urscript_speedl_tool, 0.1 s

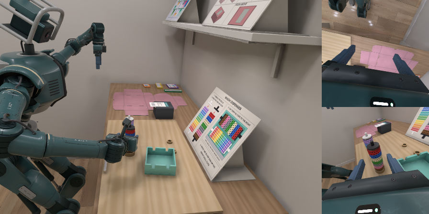R -105 460 843, 9 27 96, 100 1 -9, 64. L -353 287 1397, 0 100 0, -16 0 99, 110. Base. Camera 581, 2 36 93, 100 -7 0

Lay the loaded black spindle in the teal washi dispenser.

speedl(in_tool([-0.073, -0.003, 0.027, 0.00, 0.00, 0.00]), a=5) # right
rq_move(106) # right
speedl(in_tool([0.000, 0.000, 0.000, 0.00, 0.00, 0.00]), a=5) # left
rq_move(0) # left
set_base([0.000, 0.000, 0.00])
